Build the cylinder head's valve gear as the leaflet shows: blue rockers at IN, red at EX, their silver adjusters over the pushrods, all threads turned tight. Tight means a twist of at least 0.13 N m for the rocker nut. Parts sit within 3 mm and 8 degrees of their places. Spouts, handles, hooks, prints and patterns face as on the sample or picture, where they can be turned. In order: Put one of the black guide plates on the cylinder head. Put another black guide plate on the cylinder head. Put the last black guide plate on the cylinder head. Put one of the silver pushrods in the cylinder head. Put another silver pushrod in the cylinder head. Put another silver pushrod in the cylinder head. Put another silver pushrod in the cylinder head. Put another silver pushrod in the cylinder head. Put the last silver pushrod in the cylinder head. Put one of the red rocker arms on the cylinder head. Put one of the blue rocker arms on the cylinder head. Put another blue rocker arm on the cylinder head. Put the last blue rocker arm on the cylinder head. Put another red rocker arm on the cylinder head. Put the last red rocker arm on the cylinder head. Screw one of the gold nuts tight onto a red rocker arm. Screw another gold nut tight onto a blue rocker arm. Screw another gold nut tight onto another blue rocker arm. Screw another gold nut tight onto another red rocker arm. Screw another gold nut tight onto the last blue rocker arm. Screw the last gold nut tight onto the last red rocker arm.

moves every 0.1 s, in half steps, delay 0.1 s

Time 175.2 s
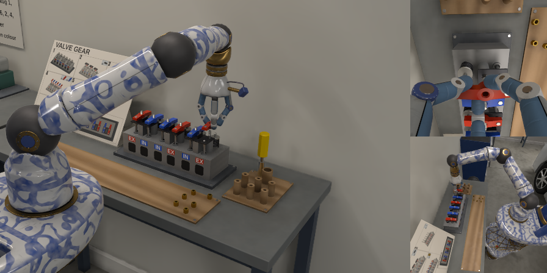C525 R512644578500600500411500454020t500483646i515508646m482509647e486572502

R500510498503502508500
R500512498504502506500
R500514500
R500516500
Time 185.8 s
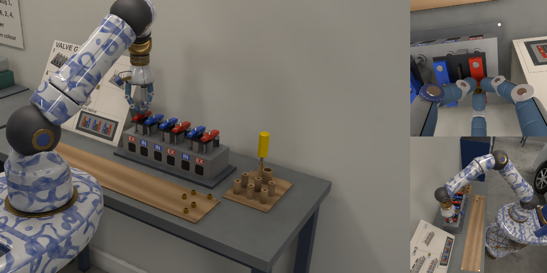C525 R456649610501600500484501599007t500489646i510505646m490506646e458558534

R500500500502614502500
R500500500502612502500
R500500500500614500500
R500500500500614500500e473490506
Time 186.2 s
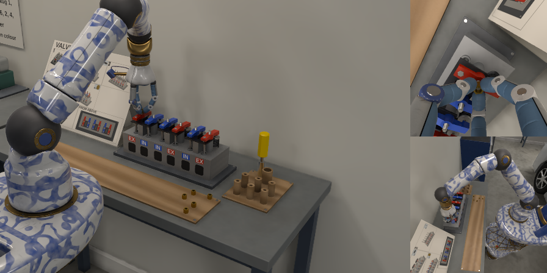C525 R456649610501600500566500575007t500489646i510505646m490506646e451554535

R500500498502612500500
R500500498502614500500
R500500500500614500500
R500498500500614502500
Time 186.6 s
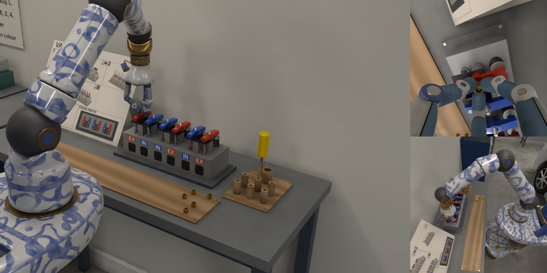C525 R456649610501600500600499498007t500489646i510505646m490506646e445552537

R500498498500614502500e479494507
R500498498500612500500
R500498498500612500500
R500498498500612500500
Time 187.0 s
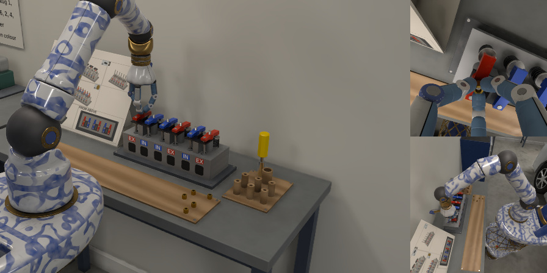C525 R456649610500600500563500422007t500488646i510505646m490506646e440551538

R500498500500596500500
R500498500500576500500e488498505
R500498500500542500500
hold
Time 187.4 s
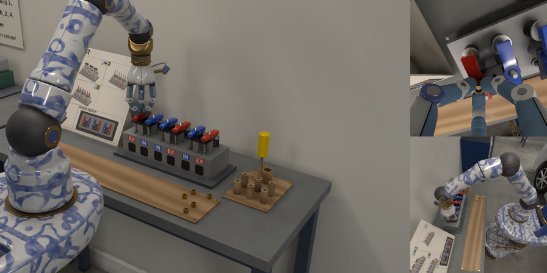C525 R456649610500600500502500400007t500489646i510505646m490506646e437550539

R500498500500502498500
hold
hold
R500498500498498500500t500508496i490495495m508494495
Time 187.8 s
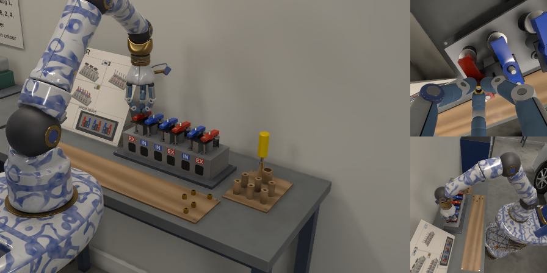C525 R456649610501600500499500400007t500489646i510505646m490506646e436550539

R500498500498490500500t500503499i497498499m503498499
R500498500500466500500t500499500i501500500m499500500
R500498498500440502500i501500500m499501500
R500500498500414502500t500498499i502501499m499501499
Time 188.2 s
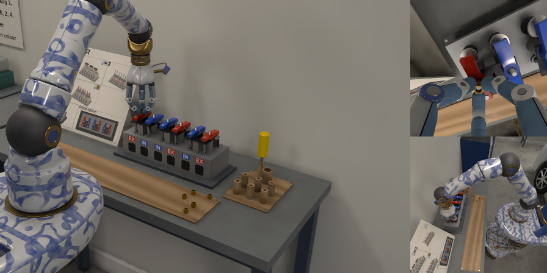C525 R456649610500600499517499402010t500487647i511506647m488506647e438550539

R500500500500396500500t500498499i502501499m498502499
R500500500500392500500t500498500e529506490
R500500500500390500500t500498500
R500500500500390500500t500499500i501500500m500500501
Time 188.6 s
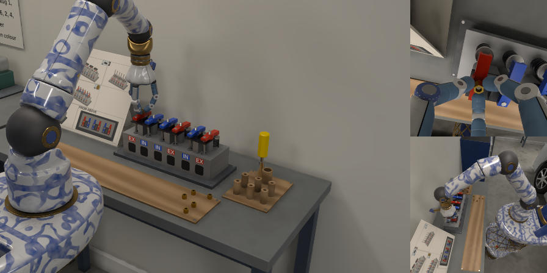C525 R456649610500600499582499442014t500485646i513508646m486508645e443552537

R498500500500388500500t500499500
R500500500500388502500m500500501e533510490
R500500498500388502500
R502500498500390500500i501501501m499500500
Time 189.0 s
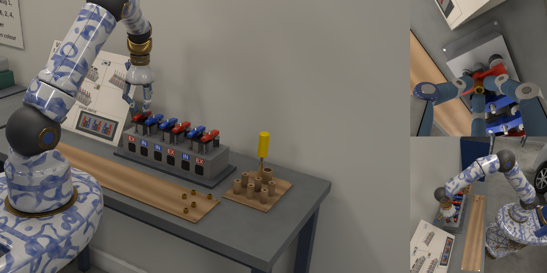C525 R456649610500600499597500524016t500484646i514508646m486508647e449553536

R500500500500390500500
R500500500500390500500e532516494
R500500500500392500500
R500500500500392500500
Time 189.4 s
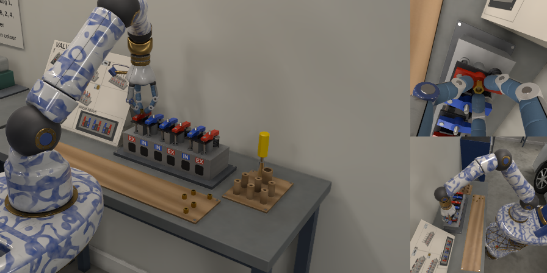C525 R456649610500600500545500589017t500484646i514508647m486508646e456556534

R500500500500390500500
R500500500500388500500e530522494
R500500500500388500500
R500500500498390500500
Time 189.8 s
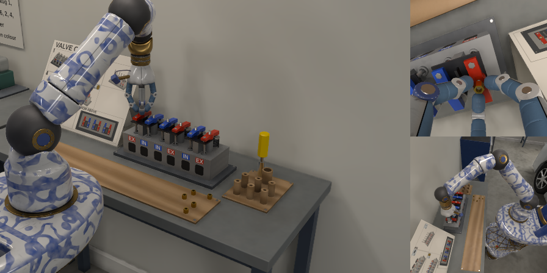C525 R456649610500600500463500593017t500484646i514508647m485508647e462560533

R498500500498390500500e526524498
R500500500500392500500
R500500500500388500500
R500500500500388500500e524526498
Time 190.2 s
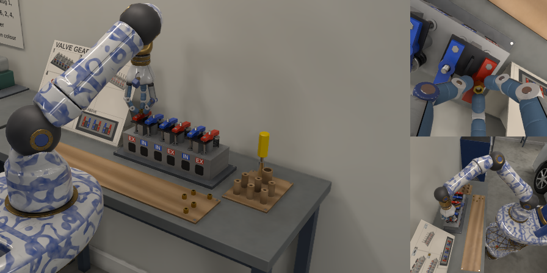C525 R456649610500600500406500534017t500484646i514508647m485508647e467565533

R500500500500394500500
R500498500500406500500
R500498500500426500500
R498500500500460500500
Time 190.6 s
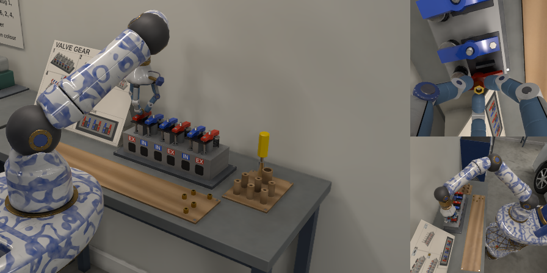C525 R455648610500600500409500459017t500484646i514508647m485508647e471570532

R500500500500486500500
hold
hold
R500500500500502500500t500502500i497498500m502499500e504506498
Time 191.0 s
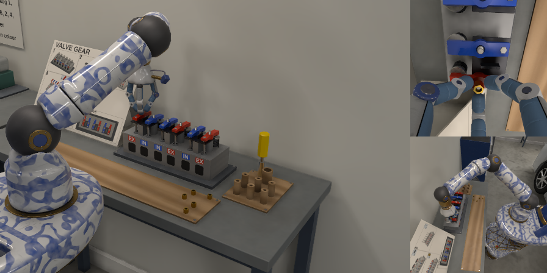C525 R455649610500600499414500449017t500484646i514508647m485508647e471570532

R500500498500508500500t500504500i495497500m504498500
R500500498500534500500t500504500m504498500
R500500500500562500500t500504500i495497499m504498500
R500500500500586500500t500501500i498499499m502499499
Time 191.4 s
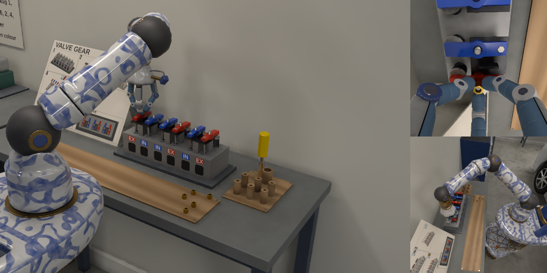C525 R456649610500600500406500465011t500486647i511506647m488507647e470569532

R500500500500604500500t500505497i492496495m506496496e482478501
R500500500500610500500t500509495i487494492m511493493
R500500500500612500500t500511494i485492491m513491491
R500498500500610500500t500509495m513492492e478478502
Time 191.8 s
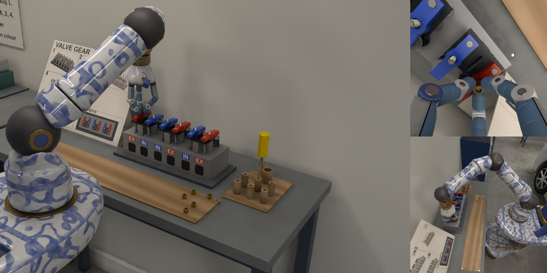C525 R455649610500600499409500541008t500488646i510506646m489506646e465564533

R500498500500612500500i487492492
R500498500500612500500m513493493
R500498500500612500500
R502498500500610500500e478484504
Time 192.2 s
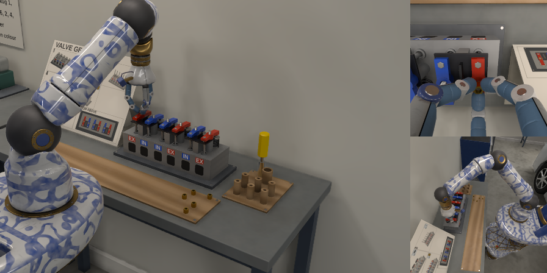C525 R455649610500600499472501596007t500488646i509506646m489506646e459559534

R502498500500610500500
R500498500500610500500
R500498498500612500500
R500498498500610500500e476486504
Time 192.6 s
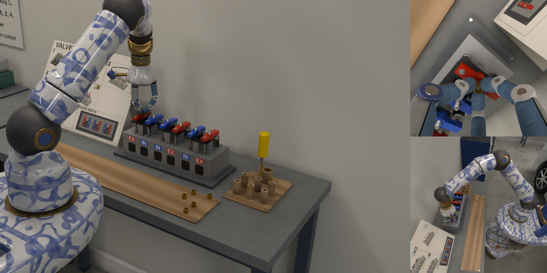C525 R456649610500600499555501584007t500488646i510506646m489506646e453555535

R500498498500610500500
R500498498500610500500
R500498498500612498500
R500498498500610500500e475492506
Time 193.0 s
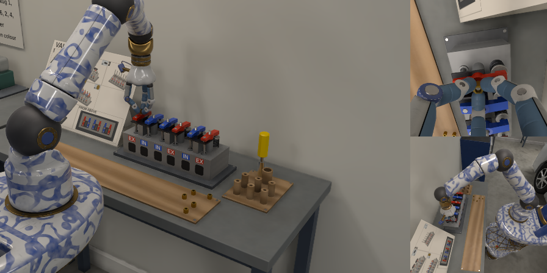C525 R456649610500600499599500514007t500488646i510505646m490506646e447552537

R500498498500610500500
R500498498500610500500
R498498500500610500500
R498498500500610500500e477496506
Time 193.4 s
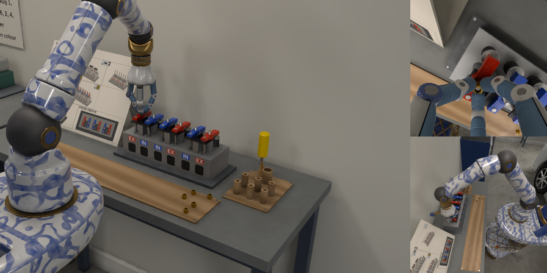C525 R456649610500600500575500434007t500488646i510505646m490505646e441551538

R500498500500610500500
R500498500500594500500
R498498500500574500500
R500498500500542500500
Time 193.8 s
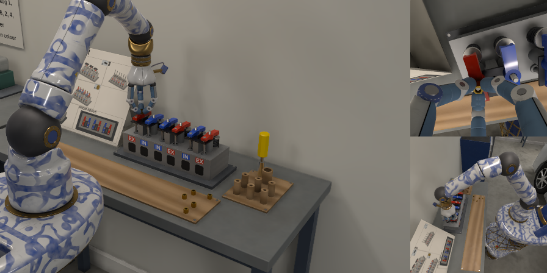C525 R456649610500600500509500400007t500488646i510505646m490506646e437550539

hold
hold
R500498500500498498500t500507497i490494495m509495495
R500498500500490498500t500502499i497498498m503498498
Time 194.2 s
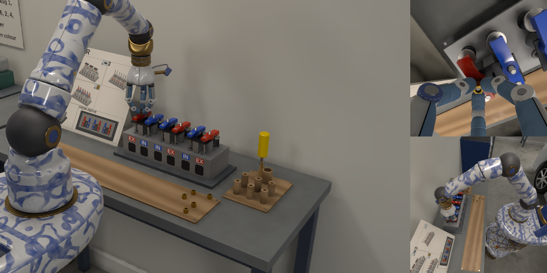C525 R456649610500600500497500400007t500488646i510506646m489506646e436550539

R500498500500464500500t500499500i501500500m499500500
R500498500500436500500t500499500i501500500m499501500
R498500500500412500500t500498500i502500500m499501500
R498500500498394500500t500498500m499502500
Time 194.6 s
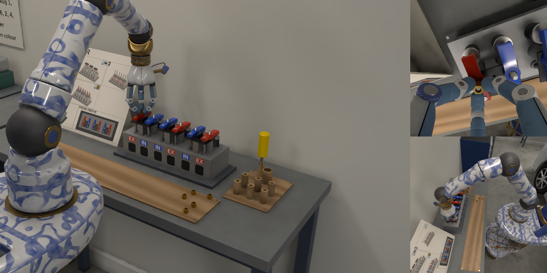C525 R456649610501600500532500405011t500486646i511507647m487506646e438550539

R500500500498388500500m499501500
R500500500500386500500i501499499
R500500498500386502500t500501500e533506490
R500500498500384502500t500500499i502501500m499501500
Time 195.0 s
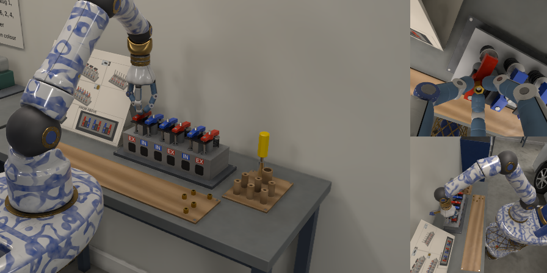C525 R456649610501600499593499463014t500485646i513507646m487507646e444552537

R502500500500386500500t500499500
R500500500500386500500t500499500
R500498500500388500500t500499501e533514492
R500500500500386500500i500501500
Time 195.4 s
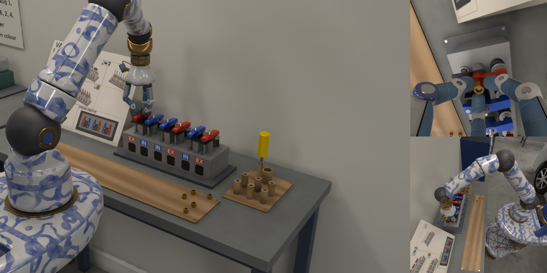C525 R456649610500600499588500548016t500484646i514508646m486508646e450554536

R500500500500386502500
R500500500500388502500
R500500498500388500500t500499500
R500500500500384500500e530520494
